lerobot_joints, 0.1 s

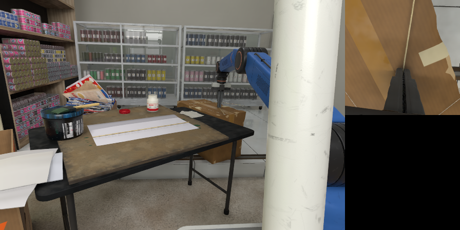R joints 4 66 35 0 79 3, 1296 -138 -6, 0 0 -100, -12 -99 0, 2. Camera -115 324 327, 96 -8 -27, -8 -100 3
{"j1.pos": 3.8, "j2.pos": 65.8, "j3.pos": 35.5, "j4.pos": 0.2, "j5.pos": 78.8, "j6.pos": 3.0, "grip.pos": 2}

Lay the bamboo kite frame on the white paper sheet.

{"j1.pos": 3.8, "j2.pos": 65.7, "j3.pos": 34.3, "j4.pos": 0.2, "j5.pos": 80.0, "j6.pos": 3.0, "grip.pos": 0}
